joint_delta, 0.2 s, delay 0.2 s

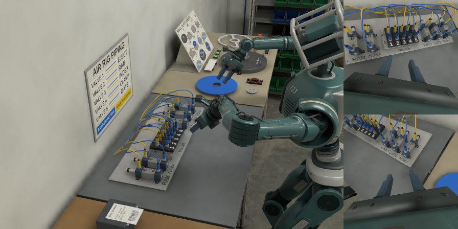R joints 108 87 -108 108 110 -53 -29, 471 -354 177, 47 45 -76, 70 -72 0, 45. L joints 114 47 -115 124 63 -51 64, 486 113 179, 58 -28 -77, -43 -90 1, 45. Torso joints 413. Base. Camera 146 1530 1129, 26 -81 -52, -96 -29 -2

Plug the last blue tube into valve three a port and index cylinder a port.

done
